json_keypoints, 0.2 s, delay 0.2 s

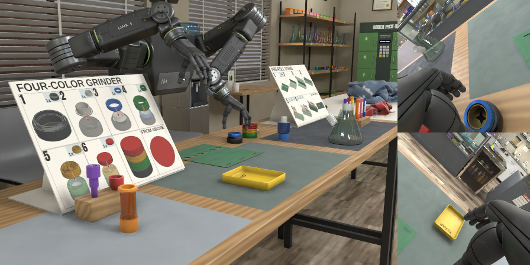R 456 -340 248, 0 0 -100, 100 0 0, 81, tips 13 -10 103, 18 89 104, 3 89 105, -11 90 102, -24 88 86. L 379 32 61, 0 0 -100, -91 -40 0, 67, tips 13 1 105, 18 -79 106, 4 -79 106, -10 -80 102, -23 -79 90. Base. Camera 1130 -1302 319, -56 81 -18, 83 56 0
{"right": {"points": [456.4, -340.2, 367.7, 405.9, -340.0, 247.8, 506.5, -340.0, 247.6], "thumb": [12.5, -10.3, 103.3], "index": [17.8, 89.0, 104.3], "middle": [3.3, 89.5, 105.3], "ring": [-10.6, 89.9, 102.2], "little": [-23.7, 87.8, 85.8]}, "left": {"points": [379.4, 31.8, 180.6, 339.3, 14.6, 60.7, 419.1, 49.7, 60.6], "thumb": [12.9, 0.5, 104.7], "index": [17.6, -78.9, 105.6], "middle": [3.7, -79.5, 105.6], "ring": [-10.3, -80.1, 102.0], "little": [-22.7, -79.4, 90.0]}, "base": [0.0, 0.0, 0.000]}

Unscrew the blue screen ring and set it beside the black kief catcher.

{"right": {"points": [456.6, -339.8, 367.6, 406.0, -339.6, 247.7, 506.6, -339.6, 247.5]}, "left": {"points": [376.4, 32.8, 180.1, 339.1, 57.6, 60.5, 411.4, 8.6, 59.7], "thumb": [12.8, 0.5, 104.6], "index": [17.6, -79.0, 105.6], "middle": [3.7, -79.3, 105.6], "ring": [-10.3, -80.2, 102.0], "little": [-22.8, -80.6, 90.0]}}
